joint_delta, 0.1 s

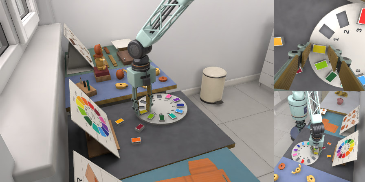R joints 52 57 82 0 42 28, 588 -722 41, 0 0 -100, -98 -17 0, 55. Torso joints 158. Base. Camera 854 113 664, -24 -83 -50, -95 30 -6

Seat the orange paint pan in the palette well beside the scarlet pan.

R496488503500509519500 B500500500
